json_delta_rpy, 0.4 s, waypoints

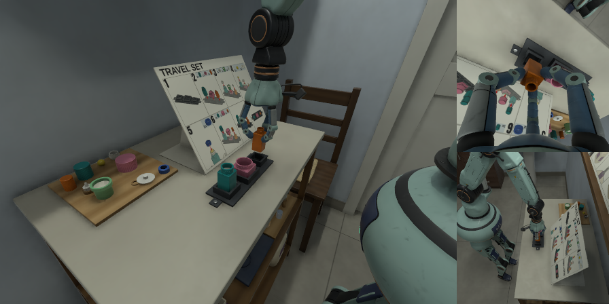R 399 -39 898, 0 1 -100, -20 98 1, 29, tips 0 -23 146, 20 11 146, -20 11 146. Base. Camera 88 387 1144, 62 -60 -50, -70 -72 1

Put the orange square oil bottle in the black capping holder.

{"arm": {"position": {"x": -0.2, "y": -1.1, "z": -15.0}, "rotation": {"roll": -0.4, "pitch": -0.2, "yaw": 0.0}, "grip": 0.10, "thumb": {"thumb_x": 0.0, "thumb_y": 9.1, "thumb_z": -3.5}, "index": {"index_x": -12.9, "index_y": -7.1, "index_z": -6.0}, "middle": {"middle_x": 13.0, "middle_y": -7.0, "middle_z": -6.1}}}
